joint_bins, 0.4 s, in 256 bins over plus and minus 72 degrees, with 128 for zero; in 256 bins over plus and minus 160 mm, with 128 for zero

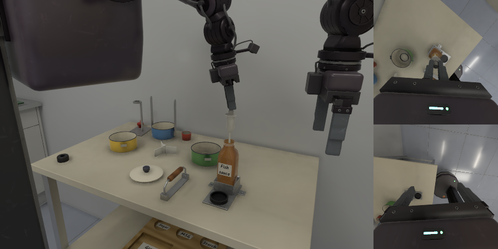R joints 135 74 -140 124 -79 6 -167, 375 -338 303, 0 0 -100, -85 -53 0, 110. L joints 106 10 -113 98 -60 4 138, 471 -41 285, 16 -13 -98, -65 -76 0, 11. Torso joints 935. Base. Camera -115 -494 478, 63 70 -33, 74 -67 0

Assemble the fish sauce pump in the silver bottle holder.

128 128 128 128 128 128 128 255 116 124 120 121 137 118 124 19 129 128 128 128
